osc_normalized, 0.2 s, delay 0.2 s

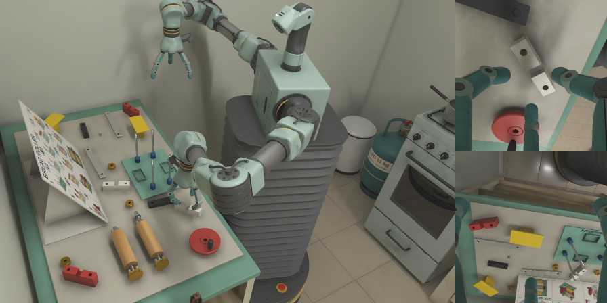R 399 -298 1100, 0 0 -100, 0 100 0, 142, tips 0 -82 147, 71 41 147, -71 41 147. L 372 214 894, -1 0 -100, -48 -87 0, 54, tips 0 35 146, 30 -18 147, -30 -17 146. Base. Camera 480 1108 1847, -19 -75 -63, -98 17 9

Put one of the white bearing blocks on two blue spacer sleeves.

[0.000, 0.000, 0.000, 0.000, 0.000, 0.000, -1.00, 0.000, 0.000, 0.000, 0.000, 0.000, 0.000, 0.000, 0.000, 0.000, 0.001, -0.007, -0.100, 0.000, 0.000, 0.000, 0.24, 0.000, 0.000, 0.000, 0.000, 0.000, 0.000, 0.000, 0.000, 0.000, 0.000, 0.000, 0.000]
